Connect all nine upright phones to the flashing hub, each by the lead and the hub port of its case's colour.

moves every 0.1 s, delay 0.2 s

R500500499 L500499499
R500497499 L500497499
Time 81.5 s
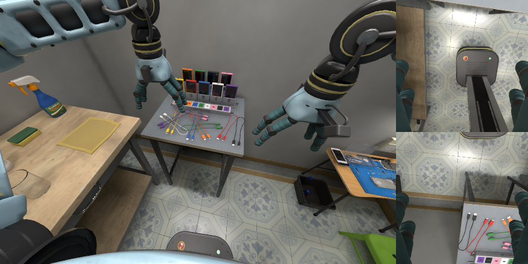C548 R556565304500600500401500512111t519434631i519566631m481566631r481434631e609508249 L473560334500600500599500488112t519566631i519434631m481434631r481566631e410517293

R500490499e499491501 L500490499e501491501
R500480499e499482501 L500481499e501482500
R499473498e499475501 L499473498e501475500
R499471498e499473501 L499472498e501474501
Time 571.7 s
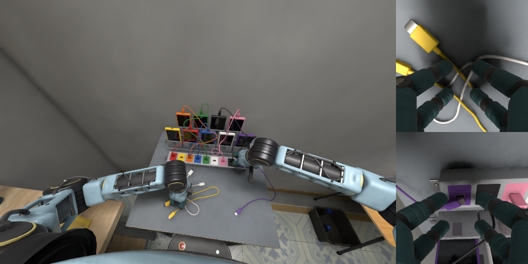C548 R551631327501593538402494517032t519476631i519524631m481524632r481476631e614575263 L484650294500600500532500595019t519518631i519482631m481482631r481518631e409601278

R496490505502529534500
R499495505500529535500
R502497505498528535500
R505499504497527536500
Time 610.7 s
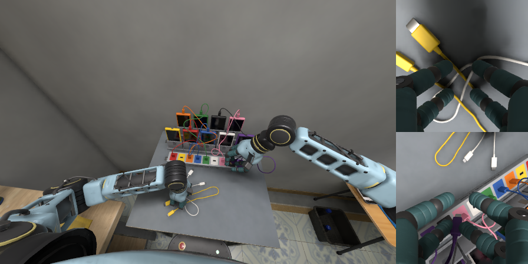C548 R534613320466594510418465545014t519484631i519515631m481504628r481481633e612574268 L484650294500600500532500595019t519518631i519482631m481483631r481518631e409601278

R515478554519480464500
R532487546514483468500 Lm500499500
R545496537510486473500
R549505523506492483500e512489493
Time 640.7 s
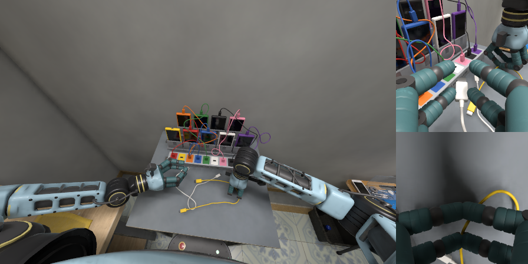C548 R543649304506600498463501407000t519497607i519505608m481505608r481495608e604592263 L485620310587521545546500411014t519515632i519485631m481486633r481514632e378567262

hold
hold
hold
hold
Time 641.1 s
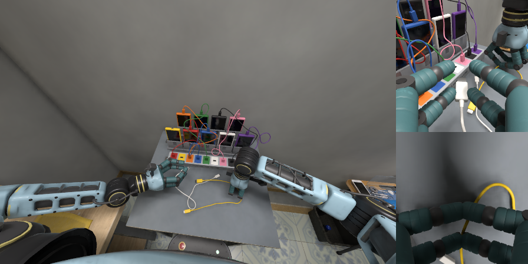C548 R543649304506600498463501407000t519497607i519505608m481505608r481495608e604592263 L485620310587521545546500411014t519515632i519485631m481486633r481514632e378567262

R501490499
R502479498
R504466497500501502500
R506459496499501504500
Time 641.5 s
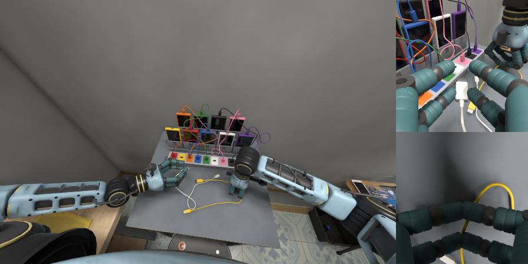C548 R543646304506600498463501407000t519497607i519505608m481505608r481495608e604591263 L485620310587521545546500411014t519515632i519485631m481486633r481514632e378567262

R508454495499502509500
R511453494499503513500
R513453492499504518500
R515454491498505521500
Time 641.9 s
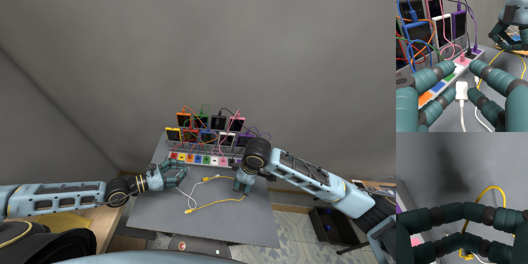C548 R546632303498600498462497408000t519497607i519505608m481505608r481495608e610586261 L485620310587521545546500411014t519515632i519485631m481486633r481514632e378567262

R515456491497505523500
R515458492497505524500
R515460492496505525500
R515461492496506525500
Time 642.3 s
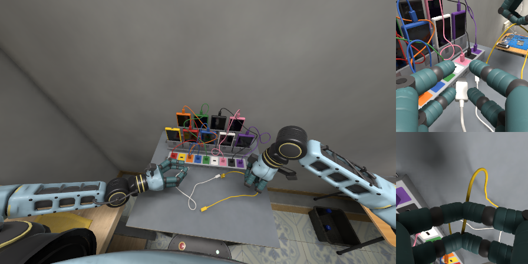C548 R550617300473596496459485410000t519497607i519505608m481505608r481495608e619578251 L485620310587521545546500411014t519515632i519485631m481486633r481514632e378567262

R515461492496506525500
R514461492496505525500
R514459493496505525500
R513457493496505525500
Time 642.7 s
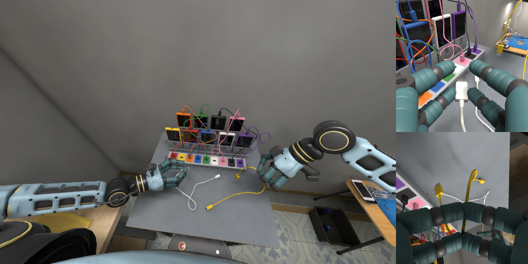C548 R554604297447585495459470414000t519497607i519505608m481505608r481495608e626567238 L485620311587521545546500411014t519515632i519485631m481486633r481514632e378567262

R513455495496505523500
R511453495496504521500
R509452496497503516500
R507453497498501511500
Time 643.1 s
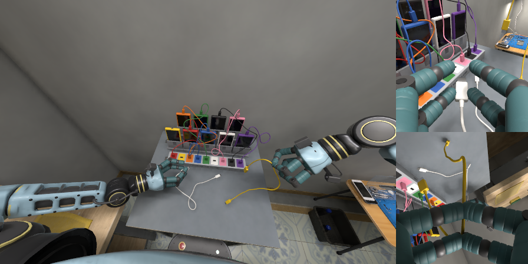C548 R558589295427568495465456418000t519497607i519505608m481505608r481495608e628554228 L485620311587521545546500411014t519515632i519485631m481486633r481514632e378567262

R504461498
R502470498499500503500
R501482499
hold
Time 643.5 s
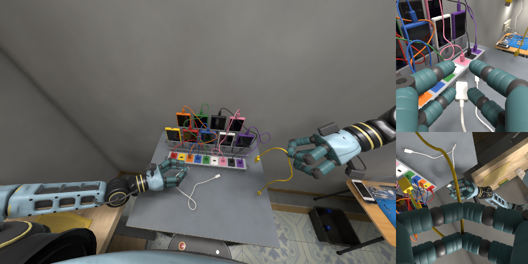C548 R559575295421561494468451419000t519497607i519505608m481505608r481495608e628549226 L485620311587521545546500411014t519515632i519485631m481486633r481514632e378567262

R500497499500500501500
hold
hold
hold
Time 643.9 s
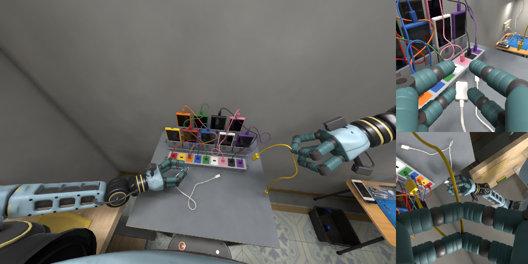C548 R560573295420560494468451419000t519497607i519505608m481505608r481495608e628549226 L485620311587521545546500411014t519515632i519485631m481486633r481514632e378567262

hold
hold
R499500499
R498500499
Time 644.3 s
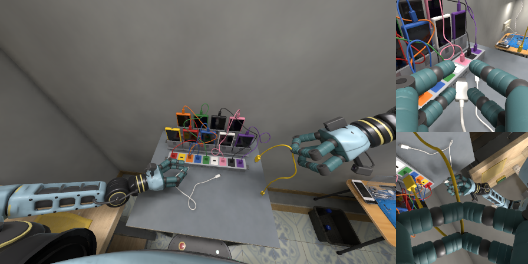C548 R560573295420560494468450419000t519497607i519505608m481505608r481495608e628549226 L485620311587521545546500411014t519515632i519485631m481486633r481514632e378567262

hold
hold
hold
hold
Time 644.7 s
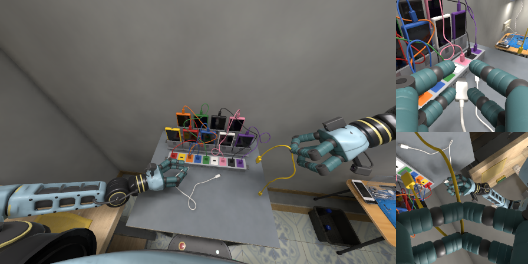C548 R559573295420560494469450419000t519497607i519505608m481505608r481495608e628550226 L485620311587521545546500411014t519515632i519485631m481486633r481514632e378567262

hold
hold
hold
hold
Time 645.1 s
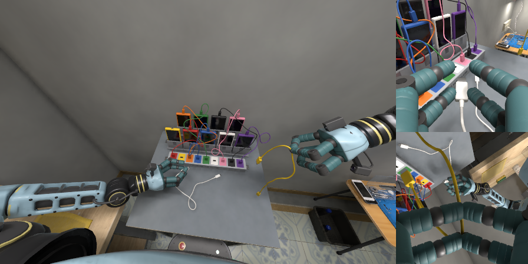C548 R559573295420560494469450419000t519497607i519505608m481505608r481495608e628550226 L485620311587521545546500411014t519515632i519485631m481486633r481514632e378567262

hold
hold
hold
hold
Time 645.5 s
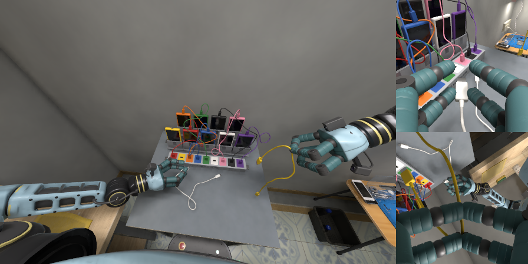C548 R559573295420560494469450419000t519497607i519505608m481505608r481495608e628550226 L485620311587521545546500411014t519515632i519485631m481486633r481514632e378567262

hold
hold
hold
hold
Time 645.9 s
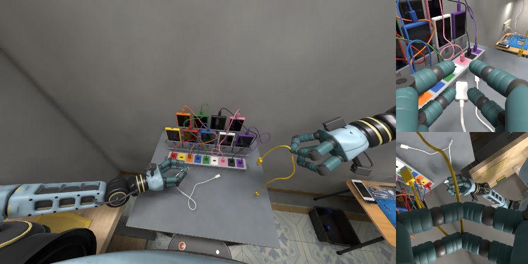C548 R559573295420560494468450419000t519497607i519505608m481505608r481495608e628550226 L485620311587521545546500411014t519515632i519485631m481486633r481514632e378567262

hold
hold
hold
hold
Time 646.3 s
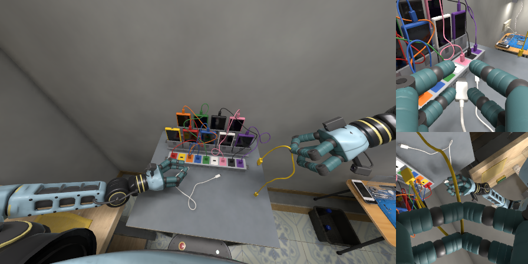C548 R559573295420560494469450419000t519497607i519505608m481505608r481495608e628550226 L485620311587521545546500411014t519515632i519485631m481486633r481514632e378567262

hold
Lm500516492r500484492
Lm500517492r500483492
hold
hold
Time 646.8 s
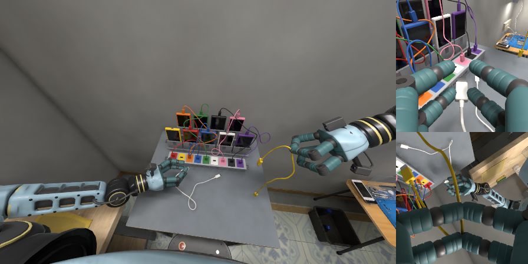C548 R559573295420560494469450419000t519497607i519505608m481505608r481495608e628550226 L485620311587521545546500411014t519515632i519485631m481486632r481513632e378567262

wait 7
L499500499
hold
hold
hold
hold
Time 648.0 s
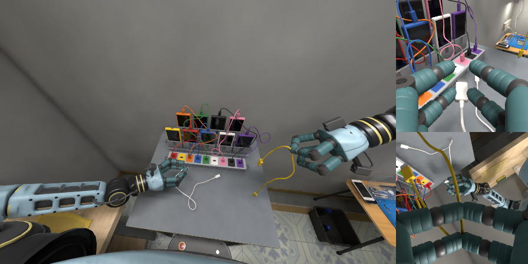C548 R559573295420560494468450419000t519497607i519505608m481505608r481495608e628550226 L485620311587521545546500411014t519515632i519485631m481486632r481513632e378567262

Le499503495
hold
Le499507490
Le500508491
Le499509488
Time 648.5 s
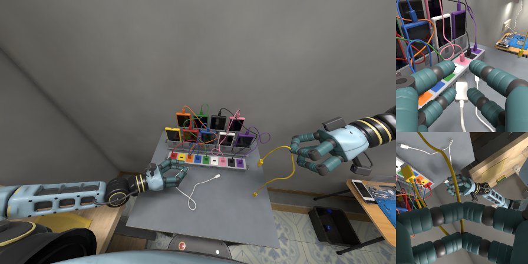C548 R559573295420560494469450419000t519497607i519505608m481505608r481495608e628550226 L485620311587521545546500411014t519515632i519485631m481486632r481513632e378568261

Le500509489
Le500509488
Le500510486
Le501511486
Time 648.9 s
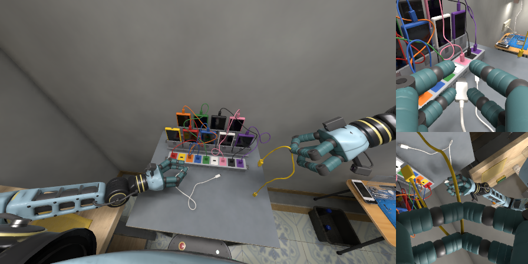C548 R559573295420560494469450419000t519497607i519505608m481505608r481495608e628550226 L485620311587521545546500411014t519515632i519485631m481486632r481513632e378570257

L499499499e501510485
L499492500502500502500e500505487
L500483500504500505500
L504483501510501513500
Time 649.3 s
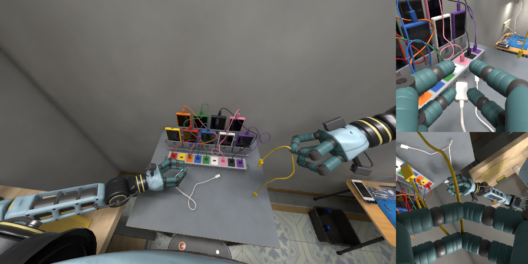C548 R559573295420560494469450419000t519497607i519505608m481505608r481495608e628550226 L485620311587521545546500411014t519515632i519485631m481486632r481513632e378573252

L508490503517503523500
L511500506521505530500
L514506509523507534500
L519509511523508536500
